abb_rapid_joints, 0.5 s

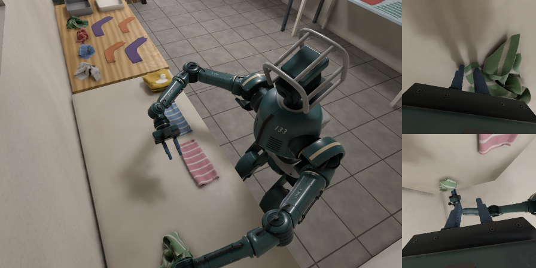R joints 93 52 -94 90 -31 57 -72, 498 -106 1044, -3 88 -47, -100 -3 1, 34. L joints 91 25 -115 35 115 -75 -158, 637 304 874, 2 -8 -100, 27 -96 8, 22. Torso joints 368. Base. Camera 664 458 1879, -29 -57 -77, -90 44 1
T_ROB_R: MoveAbsJ [92.9,51.7,-94.3,90.3,-30.9,57.1,-72.2], vmax, fine, tool0;
T_ROB_R: g_MoveTo 34.3;
T_ROB_L: MoveAbsJ [91.2,24.9,-114.7,35.4,115.2,-75.3,-157.7], vmax, fine, tool0;
T_ROB_L: g_MoveTo 22.1;
Set_torso [368.0];
Set_base [0.0,0.0,0.0];

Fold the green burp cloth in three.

T_ROB_R: MoveAbsJ [92.9,51.6,-94.3,90.2,-30.9,57.2,-72.2], vmax, fine, tool0;
T_ROB_L: MoveAbsJ [90.7,24.2,-114.4,34.8,115.3,-75.3,-157.4], vmax, fine, tool0;
T_ROB_L: g_MoveTo 13.4;
